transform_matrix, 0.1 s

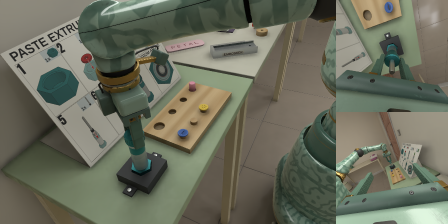R 400 -96 328, 36 93 -7, 92 -37 -16, 110. L 539 541 123, 0 0 -100, -73 68 -1, 39. Base. Camera 316 859 478, 32 -71 -63, -94 -34 -9
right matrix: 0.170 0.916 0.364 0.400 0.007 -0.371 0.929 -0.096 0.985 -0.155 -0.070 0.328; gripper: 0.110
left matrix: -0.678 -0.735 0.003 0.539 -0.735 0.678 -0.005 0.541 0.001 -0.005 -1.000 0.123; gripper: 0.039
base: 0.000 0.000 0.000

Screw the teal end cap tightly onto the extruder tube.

right matrix: 0.169 0.916 0.364 0.400 0.007 -0.371 0.929 -0.096 0.986 -0.155 -0.069 0.328
left matrix: -0.678 -0.735 0.006 0.539 -0.735 0.678 -0.005 0.540 0.000 -0.008 -1.000 0.123; gripper: 0.034
